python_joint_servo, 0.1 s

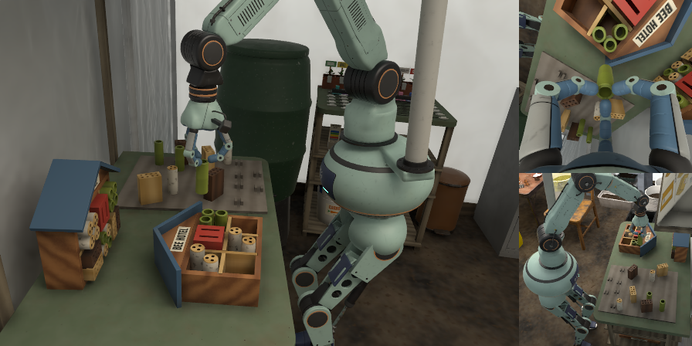R joints -29 27 98 -5 49 29, 438 244 196, 0 0 -100, 100 6 0, 23, tips 0 -20 132, 17 9 132, -16 9 132. Torso joints 286. Base. Camera 407 1110 581, -11 -90 -43, -99 9 7
arm.servo_j([-0.504, 0.466, 1.712, -0.088, 0.854, 0.502])
arm.gripper.move(0.023)
arm.move_thumb(0.000, -0.020, 0.132)
arm.move_index(0.017, 0.009, 0.132)
arm.move_middle(-0.016, 0.009, 0.132)
torso.move(0.286)
base.move(0.000, 0.000, 0.000)

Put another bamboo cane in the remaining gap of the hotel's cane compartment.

arm.servo_j([-0.604, 0.480, 1.706, -0.094, 0.853, 0.605])
arm.gripper.move(0.008)
arm.move_thumb(0.000, -0.016, 0.130)
arm.move_index(0.010, 0.006, 0.128)
arm.move_middle(-0.010, 0.005, 0.128)
